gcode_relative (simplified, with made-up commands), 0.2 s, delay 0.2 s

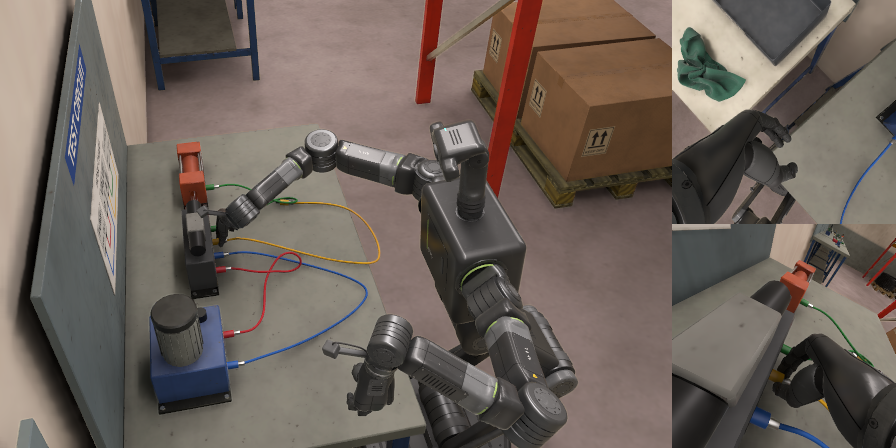R 617 -351 905, 27 1 -96, 2 -100 0, 13, tips 14 31 124, 19 60 125, 5 57 126, -10 43 56, -22 42 51. L 387 357 1112, 4 -69 -72, -19 -72 67, 32, tips 15 -23 124, 24 -70 126, 6 -70 125, -10 -41 66, -21 -39 59. Base. Camera 607 1113 2264, -17 -72 -67, -98 21 1

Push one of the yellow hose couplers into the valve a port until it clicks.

T1 G91 G1 X0.0 Y0.0 Z0.0 A0.0 B0.0 C0.0 S25.8
T1 M100 (thumb) 0.0 -5.9 0.1
T1 M100 (index) 1.4 6.3 0.0
T1 M100 (middle) 0.9 8.1 -0.1
T1 M100 (ring) 0.1 -1.7 3.2
T1 M100 (little) -0.1 -1.1 2.0
T2 G91 G1 X0.0 Y0.0 Z0.0 A0.0 B0.0 C0.0 S32.1
